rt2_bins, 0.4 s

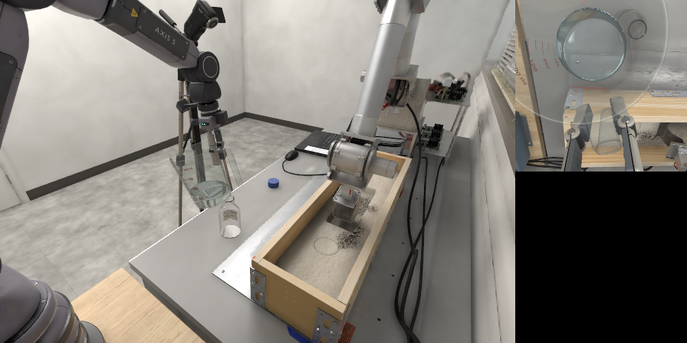R 443 -46 330, 6 -10 -99, 95 31 3, 20. Camera 53 -446 593, 71 51 -49, 59 -81 0

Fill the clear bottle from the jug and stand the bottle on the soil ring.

0 174 117 125 94 118 158 253
